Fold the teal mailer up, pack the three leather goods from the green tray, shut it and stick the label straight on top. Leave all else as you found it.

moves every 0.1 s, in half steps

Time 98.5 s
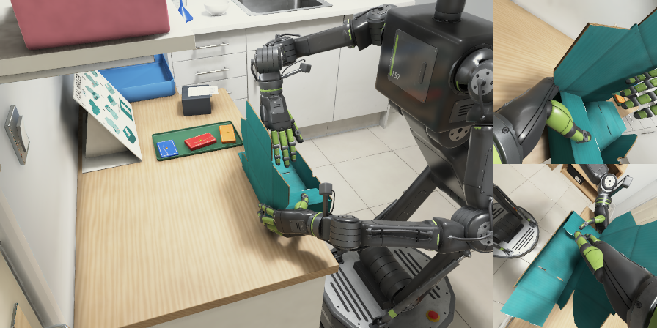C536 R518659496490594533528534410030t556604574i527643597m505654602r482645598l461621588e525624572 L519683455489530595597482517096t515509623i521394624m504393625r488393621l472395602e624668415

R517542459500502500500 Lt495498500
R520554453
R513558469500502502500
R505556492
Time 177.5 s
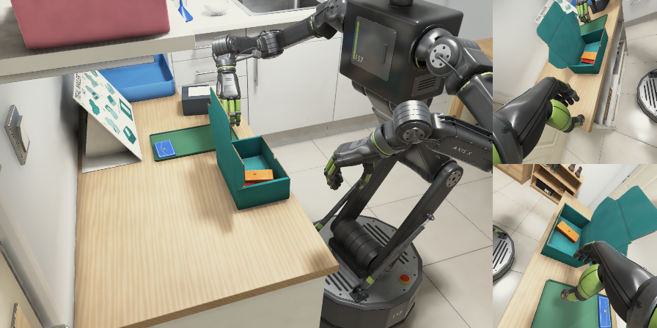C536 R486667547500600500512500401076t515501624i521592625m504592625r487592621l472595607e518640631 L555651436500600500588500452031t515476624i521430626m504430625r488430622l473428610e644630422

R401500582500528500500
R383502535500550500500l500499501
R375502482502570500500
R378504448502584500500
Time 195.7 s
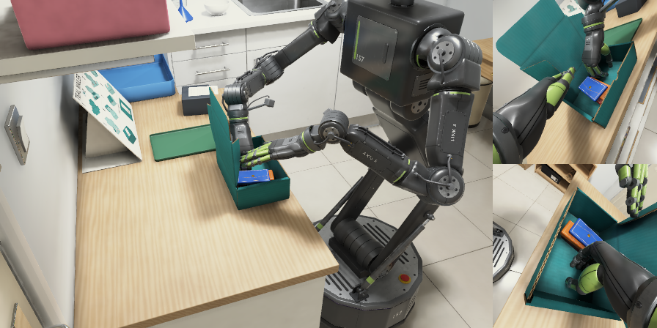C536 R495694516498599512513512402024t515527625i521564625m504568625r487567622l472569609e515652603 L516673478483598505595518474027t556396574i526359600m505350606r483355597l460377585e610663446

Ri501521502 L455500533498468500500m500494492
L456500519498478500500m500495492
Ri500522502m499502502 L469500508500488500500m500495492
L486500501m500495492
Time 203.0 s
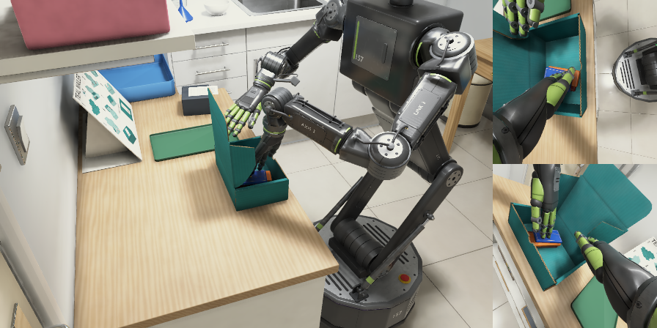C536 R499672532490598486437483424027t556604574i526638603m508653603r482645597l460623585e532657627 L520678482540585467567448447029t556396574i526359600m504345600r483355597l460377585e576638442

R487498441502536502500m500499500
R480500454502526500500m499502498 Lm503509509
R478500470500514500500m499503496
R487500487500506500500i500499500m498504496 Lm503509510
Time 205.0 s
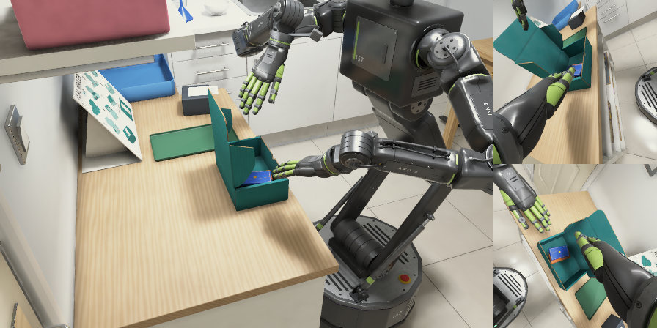C536 R518633510515597518432524430028t556604574i526641600m504653602r482645597l460623585e498617579 L537671453496600505571506430028t556396574i526359600m504347602r483355597l460377585e627631420

R496454419458528547500i500503497e492396473 L438520423500526502500
R481476434456524549500e497422486 L412524449494524498500
R464498453463516541500e500450498 L399526464492522495500
R451514466473508532500i500500499e500488504 L400526468490520495500
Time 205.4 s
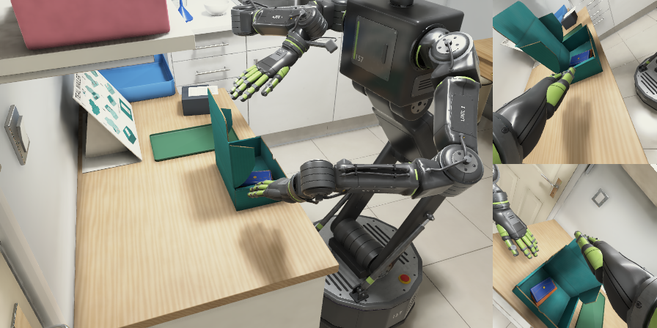C536 R511628492480597487420477444029t556604574i526643598m504653602r482645597l460623585e497598575 L517678437498600504556505417028t556396574i526359600m504347602r483355597l460377585e605634424

R446522472482506527500i500500499 L410526477490518495500
R446522474482506527500i500500499 L419524485490514497500
R450520474482504525500i501503496 L430526502488508497500
R458518479486504523500 L444532524486502495500
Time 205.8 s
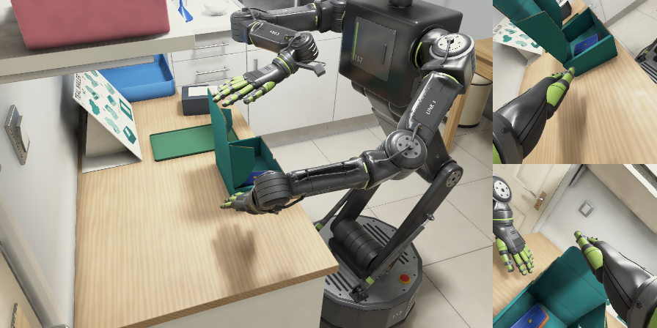C536 R500633485464591477424457451028t556604574i526640601m504653602r482645597l460623585e497603575 L501683434501600499549499413028t556396574i526359600m504347602r483355597l460377585e580631435

R471512488491504515500 L454532542486498495500
R488504495495502508500i500503496 L462528553488496495500
R500498500498500502500 L476518550492498497500
L499506540
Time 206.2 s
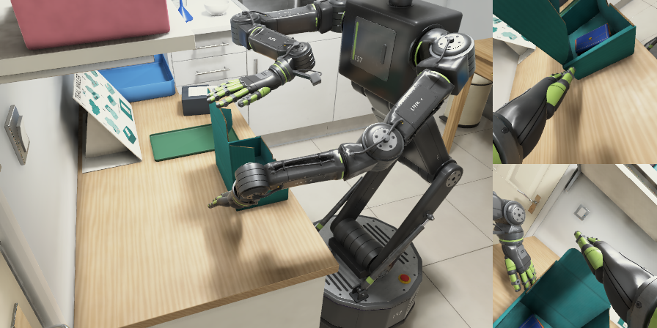C536 R496634483457587474426450454028t556604574i526640601m504653602r482645597l460623585e497605574 L493690445506599492550490414028t556396574i526359600m504347602r483355597l460377585e571631443

L510500525498500500500
R502498502 L509498511i500498497
Li501498497
hold
Li502497496
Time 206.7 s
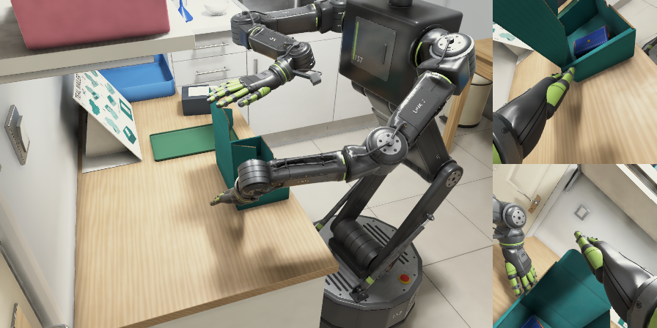C536 R496634483458587474426450454028t556604574i526640601m504653602r482645597l460623585e497605575 L494690447506599491550489414028t556396574i526359600m504347602r483355597l460377585e573633442

Li502497495
Li501497495
R502498504 Li501496494
Li501496494
R500498504 Li501497494
Li501497493
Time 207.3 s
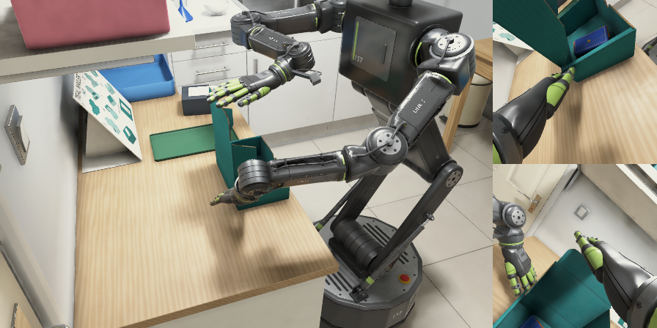C536 R495634483458587474426450454028t556604574i526640601m504653602r482645597l460623585e497605575 L494690447506599491550489414029t556396574i527358598m504347602r483355597l460377585e573633442

Li501496492
R502500502 Li501495491
R505512506e500502502 Li501500497
R507526511500498500500e499510508 Li500501501
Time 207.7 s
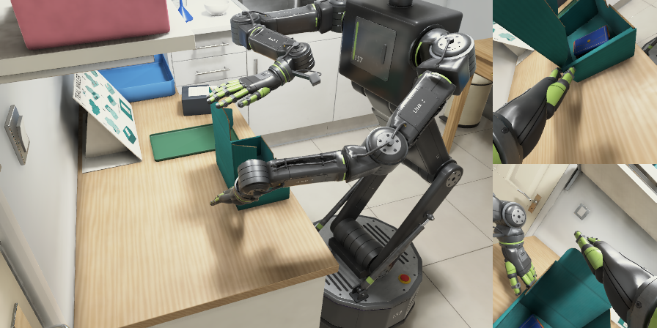C536 R495635483458587474426450454028t556604574i526640601m504653602r482645597l460623585e497605575 L494690447506599491550489414031t556396574i527353590m504347602r483355597l460377585e573633442

R505530508e499516508 Li500503505
R505528506 Li499502506
R517520507
R529510510
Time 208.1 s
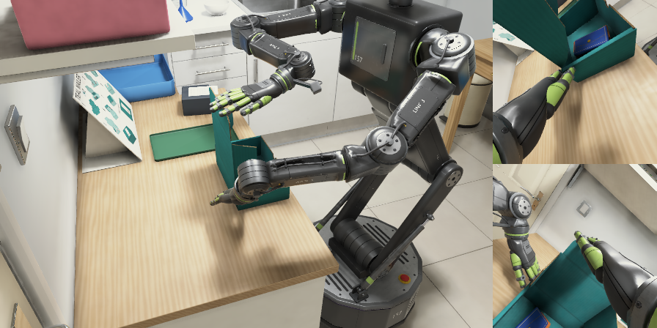C536 R497642485458587474427450454028t556604574i526641600m504653602r482645597l460623585e497609576 L494690447506599491550489414030t556396574i527356596m504347602r483355597l460377585e573633442

R537508511i501503496
R537508511
R537508511i501502497
R537512511i501501497e503504486
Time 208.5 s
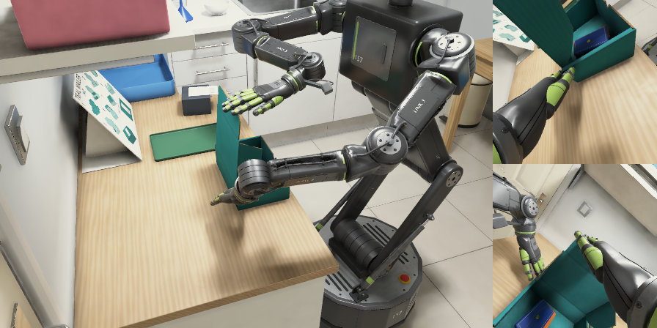C536 R505643487457586473427450454029t556604574i526643598m504653602r482645597l460623585e498611574 L494690447506599491550489414030t556396574i526356597m504347602r483355597l460377585e573633442

R535516511i501501497
R535522511i501501498l500499501
R535528513i501497501l500499501
R535534513502498498500i501497501l500499501
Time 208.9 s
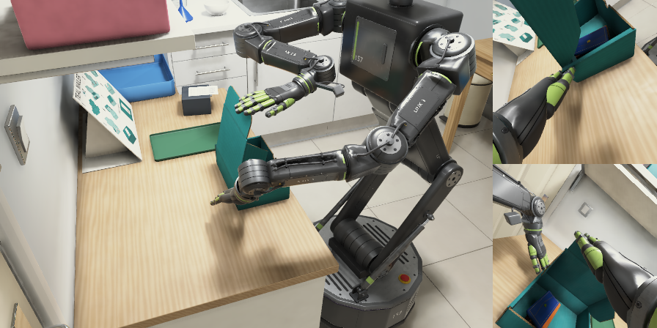C536 R513646490457586472427449455031t556604574i526646595m504653602r482645597l460625582e499613570 L494690447506599491550489414030t556396574i526356597m504347602r483355597l460377585e573633442

R531540511i501498499l501497504 Li501500500
R527546510504500494500i501498501l501496506
R521538516512500481500i500499500r501498502e502514504
R512534521521500466500i500499501r501497504
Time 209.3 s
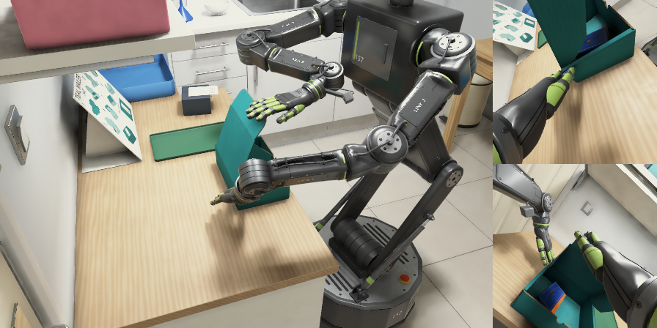C536 R520652492458587474427451453030t556604574i528644593m504655600r482647595l460626580e501617568 L494690447506599491550489414030t556396574i526356597m504347602r483355597l460377585e573633442

R497530518528500454500m500498502l500496506
R489518509526500454500i499500502r500499501l500497504 Li502501500
R492512505517502467500l500498502
R496508506t494502501i499499503r500501499l500498502
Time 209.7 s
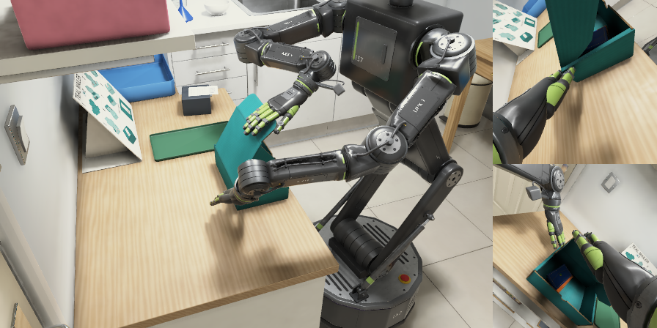C536 R520655495481598489418478447032t561602574i527644594m504653602r483644599l460622587e500618572 L494690447506599491550489414029t556396574i526357597m504347602r483355597l460377585e573633442

Rt493502501i500499503m500501500l500499501
Rt492503500i500499503
R496506506500502498500t491504500 Li503499500
R501490510494500505500t492504499i500497503l499503497
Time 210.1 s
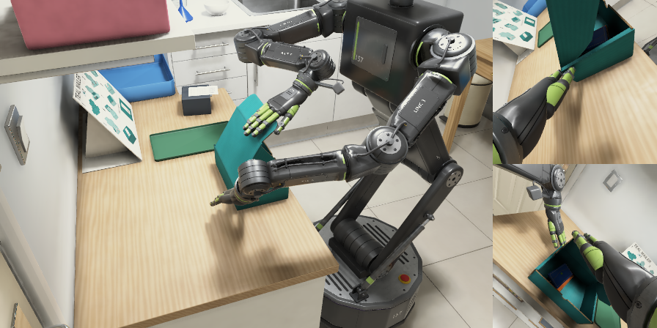C536 R520655495483598490418480446033t561601575i527645595m504654602r483645597l461619590e500618572 L494690446506599491551489415029t556396574i526357597m504347602r483355597l460377585e573633442

R503472510487500517500t490504499i499496504m500500499l499503496 Li503501501
R474462496482500527500t488505499m500501499e493478507 Li502501501
R444464477479500530500i501500500m500500499l500502497e491472515 Li499500500
R422476468484500527500t497501500i500502498e492478519 Li498499499
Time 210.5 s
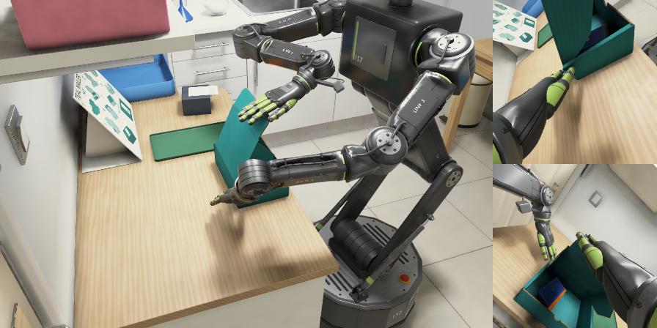C536 R514649493466591478424459449027t550606574i526642599m504654601r483645597l460620589e498614574 L494690447506599491550489414029t556396574i529357597m504347602r483355597l460377585e573633442

R423492466489500517500t502499500i500502498l500503496e494492520
R448516478493500507500t505499500
R477542492498500504500l500503496
R500558502t502499501l499503496
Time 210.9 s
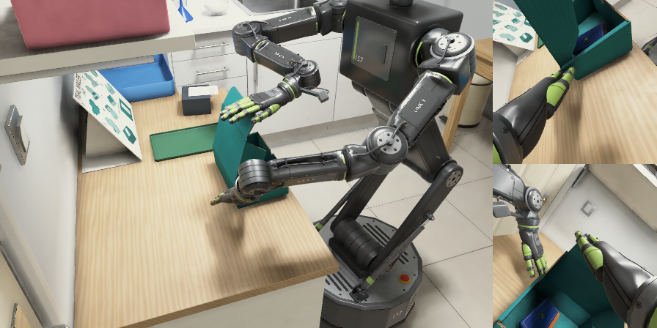C536 R502649487457586472429449452030t556604573i526644597m504653601r483645597l461622587e498614576 L494690447506599491550489414029t556396574i525357597m504347602r483355597l460377585e573633442

R515562507t500500501l499502496
R527550512498500496500l499502496e508530497 Li504500500
R539534515l499502496e506522495 Li503500500
R547526518l499502495e509524489
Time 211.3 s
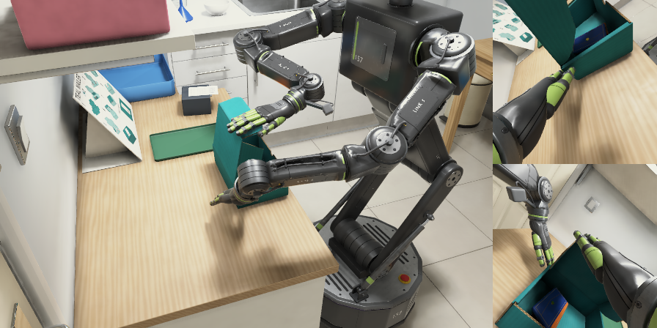C536 R507659489457586472429449452030t557603574i526644597m504653601r483645597l460623586e499620575 L494690447506599491550489414029t556396574i527357597m504347602r483355597l460377585e573633442

R549524518i501499500l499503495e511526487
R547526516t498500501l499503494e511526487 Li500501500
R545530516l499503494e513528487 Li500501500
R549538518i500499501l500503494e515534485 Li500499500
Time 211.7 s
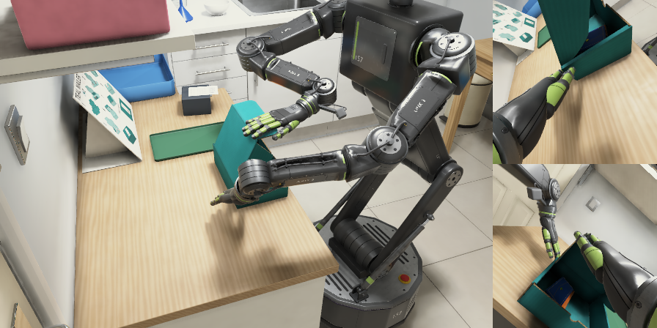C536 R517664492457586472429449452030t556603575i527644595m504653601r483645597l459625582e502626572 L494690447506599491550489414029t556396574i527358597m504347602r483355597l460377585e573633442

R549544518i500499502l500502495e517536485 Li500499500
R543544515i500497504l499502494
R533536513t499501500i500499502l499502494 Li500503503
R511504507505500492500i500498503r499500500l499502494 Li500500499
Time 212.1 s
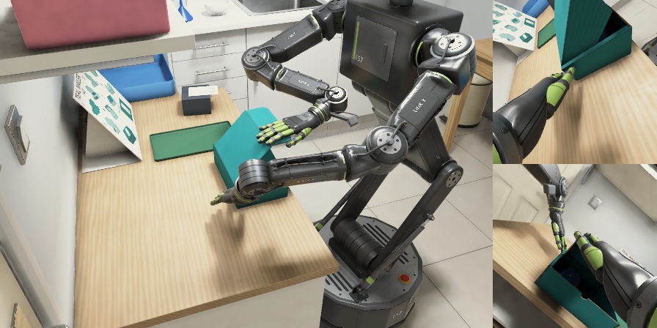C536 R526672495457586471429449452031t556603575i527645595m504653601r483645597l459627579e506633569 L494690447506599491550489414028t556396574i527359600m504347602r483355597l460377585e573633442

R492466499509500487500l500502494 Li500499499
R480436496509500483500t499501499i500497504r500499500l500502495e479454510 Li500499499
R474422494512502481500t499501499l500499502e477448510 Li500499498
R463418487514506475500l500497504e481450509 Li500498498
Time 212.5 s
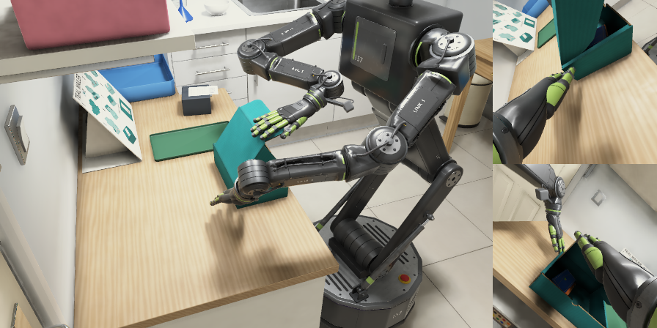C536 R522661494467592478424460449029t556604574i527643598m504653601r482644597l459628578e502625570 L494690447506599491550489414028t556396574i527360601m504347602r483355597l460377585e573633442

R450422478514510471500t501500500l500497504e484448505 Li500497496
R432426466517516465500i500501499l501497504
R421432458519520459500t499500501l501497503 Li500498497
R419436453519522457500i500501499e501430464 Li500498497
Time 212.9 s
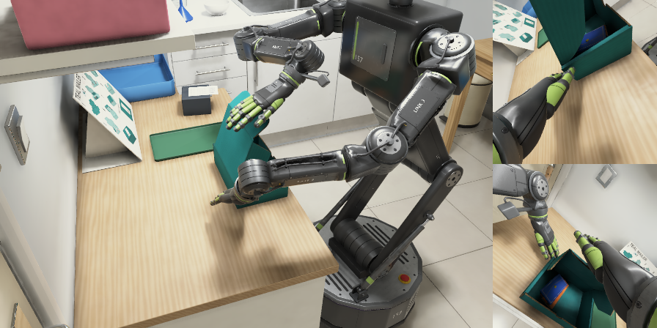C536 R508645487490599494411489455030t556604574i527644597m504653601r482644597l460623584e500614568 L494690447506599491550489414028t556396574i526359600m504347602r483355597l460377585e573633442

R423440456517522461500t501500500e503406462
R438448467513518469500e511426461 Le496496500
R458464479510512479500e515462465 Le494492502
R477480490505506490500t499500500
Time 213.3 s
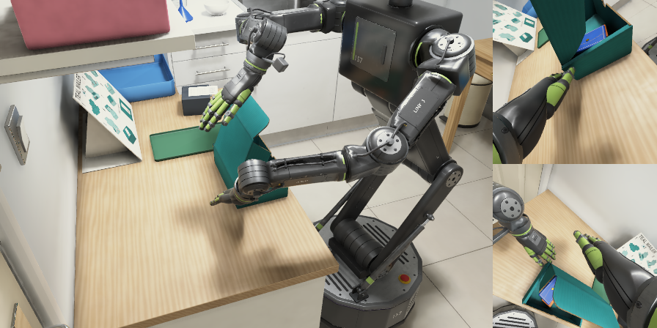C536 R495634478515599505407516467030t558603574i527644597m504653601r482644597l460622585e502599559 L494690446506599491550489414028t556396574i526359600m504347602r483355597l460377585e573632441

hold
R500498504t498501500
hold
hold
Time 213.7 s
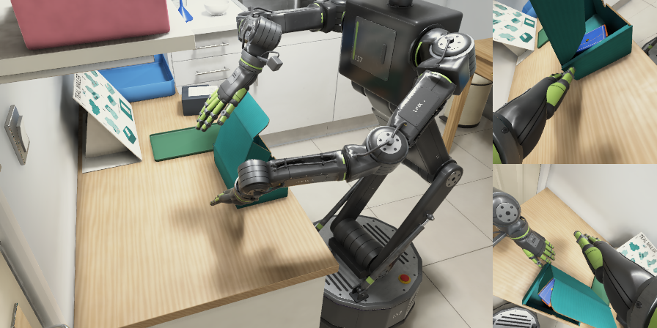C536 R494634478516599506407517468030t556604574i527644597m504653601r482644597l460622585e502598559 L494690447506599491550489414028t556396574i526359600m504347602r483355597l460377585e573632441

R502498502500500500500t507495502i499496504m500498502r500500501
Rt521473517i497486514m500489511r501496506l501499502
Rt517444535i496477519m500479516r502488512l503497504
R500498504t488419544i496470520m500467517r504474519l506492510
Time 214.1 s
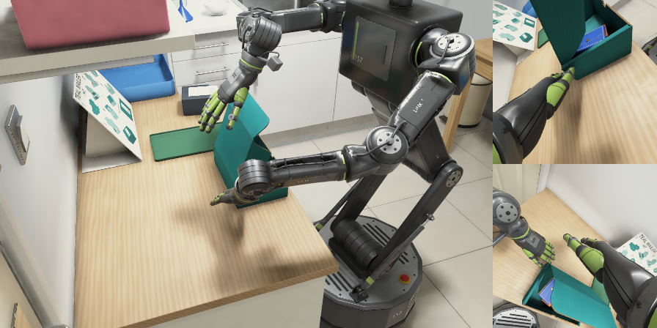C536 R494634478516598506407517468043t576577592i524630611m504641612r483639604l462621587e502598559 L494690447506599491550489414028t556396574i526359600m504347602r483355597l460377585e573632442

Rt443412532m500470513r504470517l509487513
Rt449441515i498486507m500480507r502484509l508486512
Rt465474501m500488502r501488504l505491507
Rt488488497i500497501m500493500l502495503
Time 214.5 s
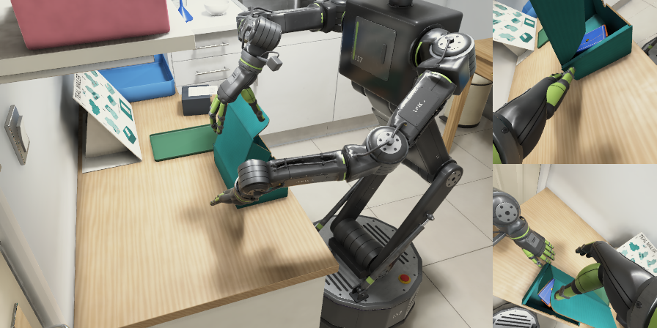C536 R494634478516599506407517468096t523494625i521607624m504609625r487612620l471606601e502598559 L494690447506599491550489414028t556396574i526359600m504347602r483355597l460377585e573632442

Rt493494498m500497500
Rl501500500
Rl501499501
hold
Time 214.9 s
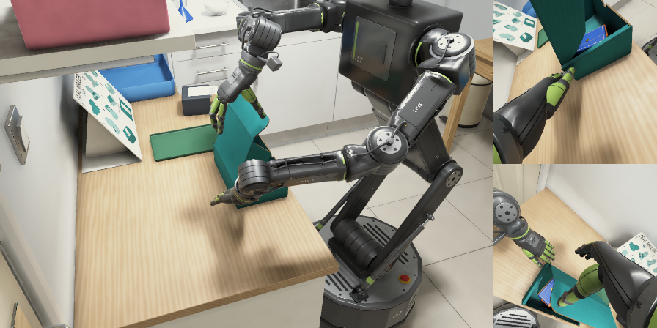C536 R494634478516598506407517468096t516488623i521605624m504607625r487607621l472604602e502598559 L494690447506599491550489414028t556396574i526359600m504347602r483355597l460377585e573632442

Rl500500501
hold
hold
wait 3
R513512513t499514501i500486501m500490500r500489501l500492504 L507498509500496500500
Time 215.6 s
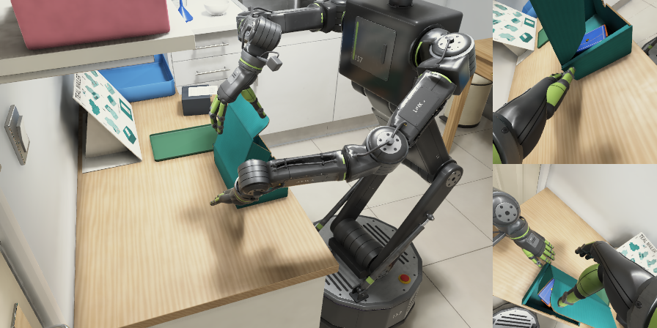C536 R494634478516599506407517468096t516488623i521605624m504607625r487607621l472603603e502598559 L494690447506599491550489414028t556396574i526359600m504347602r483355597l460377585e573632442

R524528520500498500500t499516501i500484501m500488500r500487501l500490505 L513498513500494500500
R528534520i500492500m500488500r500488500l500491504 L515496515500494500500i501498497
R529534516500498500500i500496500m500495500r500496500 L513496515500494500500
R533538517m500495500r500496500 L509498511i502497496
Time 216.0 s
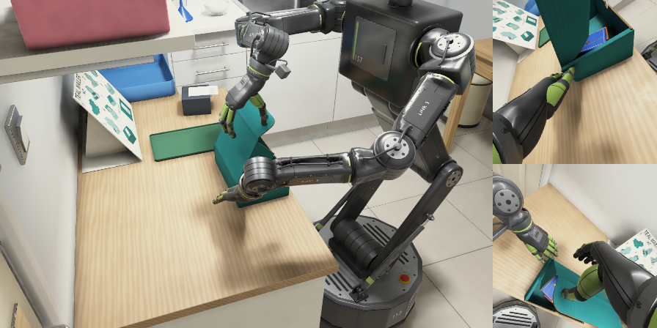C536 R499640481516599506407517467074t515504624i521592625m504593625r487593622l472592608e501603562 L496690449506599492554490416028t556396574i525360601m504347602r483355597l460377585e577635439

R539540517498500502500r500497500 Li502496495
R543542517498500504500 Li502496494
R541542515498500506500 Li502496494
R533544513497500508500t501502500e502522502 Li502496494
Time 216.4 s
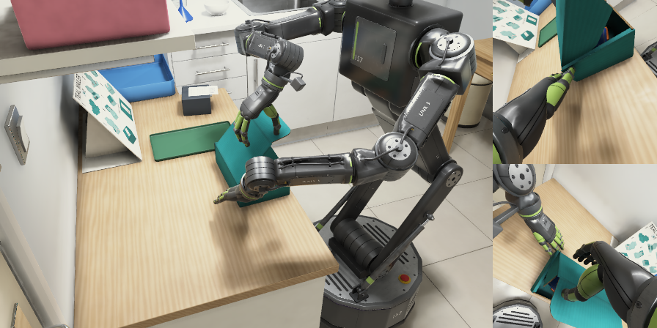C536 R508650485514599504407514467072t514503624i521589625m504590625r487590622l472592608e501610564 L497690449507599492555490417028t556396574i526359600m504347602r483355597l460377585e578635439

R525548512497500510500t501502501e502522504 Li502496493
R509544507497500512500e502522504 Li502496493
R496538502497500514500t501504501e502518502 Li502496493
R484526497495500514500 Li502496492
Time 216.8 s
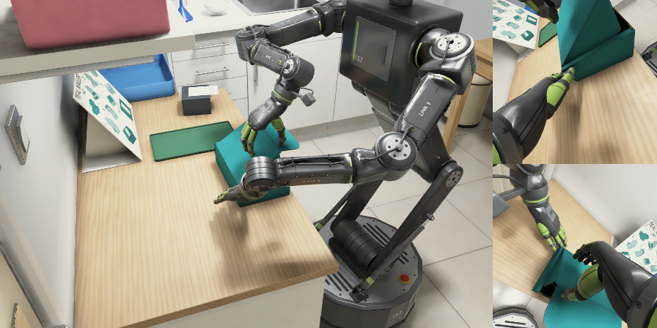C536 R511659486507600503406507467073t515501624i521589625m504590625r487590622l472592608e501614564 L497690449507599492555489417029t556396574i526357598m504347602r483355597l460377585e578635439

R478516494495500512500t501505500 Li502495491
R484508499497500508500t501505500 Li502495491
Rt500504500 Li501501498
R502498502t500502500 Li500503503
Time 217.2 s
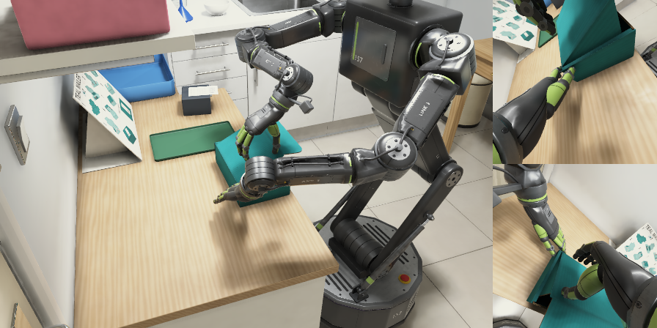C536 R507663485500600500406500466068t516506625i521589625m504590625r487590622l472592608e501615565 L496690450507599492554490417032t556396574i528352588m504347602r483355597l460377585e578635439

Li499506509
R502496502t499494500i500505500m500505500r500505500l500504498 Li499502506
R502480502t500482499i500513500m500517500r500517500l500510495 Li499502505
R502460502t500480498i500513500l500512494
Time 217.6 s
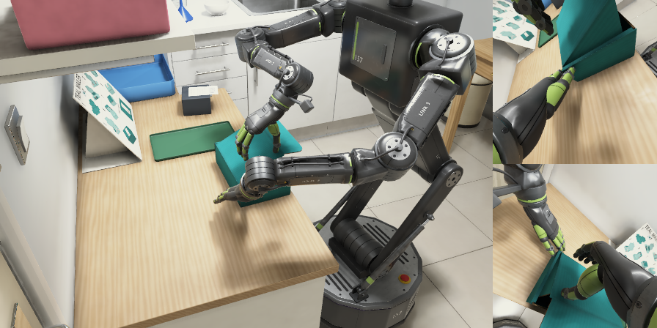C536 R507661485500600500406500466081t515500625i521596626m504597626r487598622l472596606e501614565 L497690450507599492554490417030t556396574i527356596m504347602r483355597l460377585e578635439

R504446504500500496500t500481495
R505438506503500492500t500488495i500504499
R511432515505498484500e494458505
R520430520508496477500t502497498e493436509 Le494498504
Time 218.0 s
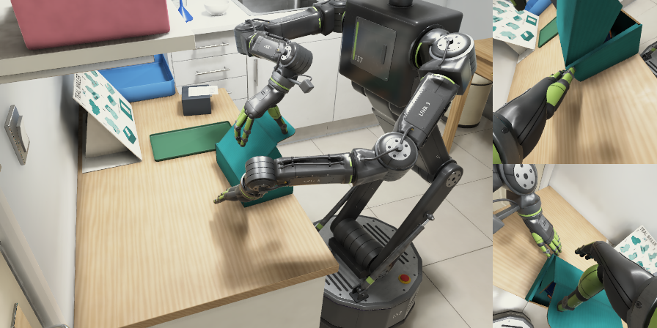C536 R508648486507600503406507466096t515481620i521605624m504607625r487607622l472604602e500607565 L497690449506599492554490417029t556396574i527357597m504347602r483355597l460377585e578635439

R528448520506498480500t500504502e495438508 Le496500504
R533470517503500490500t499507503e500454502
R523486512502500496500t499506503
hold
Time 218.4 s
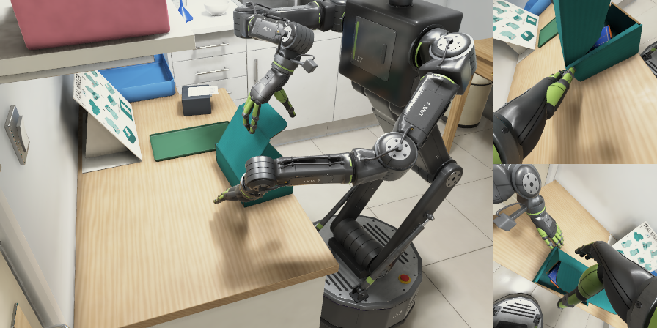C536 R514641490516599506408517465096t515486622i521606624m504607625r487607622l472604602e500597566 L497690450506599492554490417029t556396574i527357597m504347602r483355597l460377585e578635439

L502498502
hold
R502502502500500498500 L504498502500498500500
R506514504503496490500 L514498505500496500500
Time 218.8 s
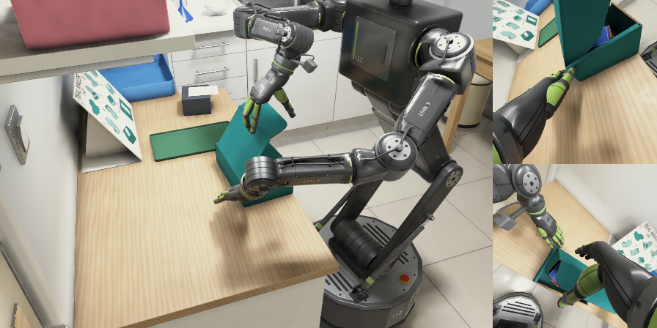C536 R514641490517598507408518465096t515487623i521606624m504607625r487607622l472604602e500597566 L497690450507599492555490417029t556396574i527357597m504347602r483355597l460377585e578635439

R507526507508494481500 L523496508500494500500
R500530506510494477500 L527498508500492500500
R496526502508496479500 L525498508500492502500
R494524502 L516498505
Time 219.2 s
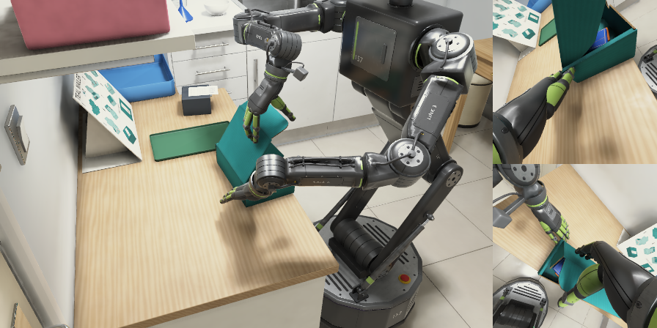C536 R515647490531594514413534463096t515487623i521606624m504607625r487607622l472604602e499602567 L502690451506599492559490420029t556396574i526357597m504347602r483355597l460377585e585637435

R496526502 Li501500499
R502526504493500515500
R507528507487500531500t500503501
R509530507487500535500t500505502 Li500500501
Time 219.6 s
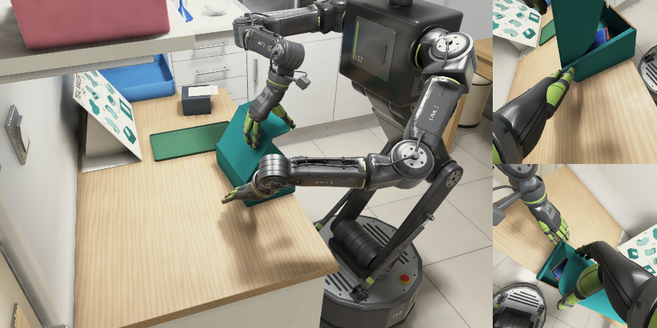C536 R515652490525596511412527462096t515484622i521606624m504607625r487607622l472604602e499605567 L502690451506599492560490420029t556396574i527357597m504347602r483355597l460377585e585637435

R506532504487500531500e500504500 Li500501501
R502534502488500525500t500507502e502508496 Li501500500
R498534502490500521500t500508503 Li501500500
R492532499493500515500t500509503
